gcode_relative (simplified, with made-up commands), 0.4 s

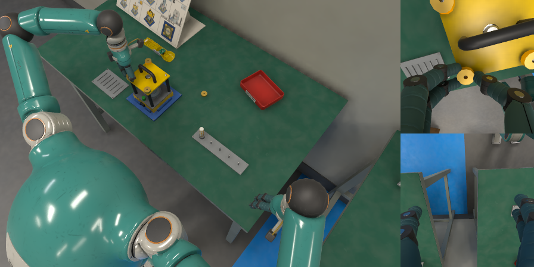R 322 -427 203, 1 1 -100, 0 100 1, 126, tips 0 -75 146, 12 74 147, -12 74 147. L 420 256 151, 0 0 -100, -33 -95 0, 14, tips 0 16 145, 12 -16 146, -12 -15 146. Base. Camera 97 -376 968, 33 31 -89, 65 -76 -2

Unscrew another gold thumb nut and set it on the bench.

T2 G91 G1 X1.7 Y-0.6 Z0.3 A0.0 B0.1 C46.2 S0.0
T2 M100 (thumb) 0.0 5.5 1.4
T2 M100 (index) 0.0 -4.1 1.2
T2 M100 (middle) 0.0 -4.4 1.3
